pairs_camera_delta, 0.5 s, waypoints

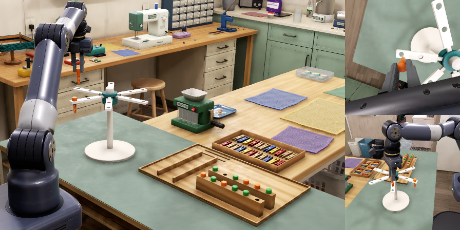R -364 -179 2011, -3 90 43, 100 4 -2, 17. Base. Camera 869, 4 -94 -35

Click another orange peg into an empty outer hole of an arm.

position x=-4 y=+6 z=+7 rotation rx=+0.0 ry=-0.7 rz=+0.2 grip=-9 | base forward=+0 left=+0 turn_left=+0.0
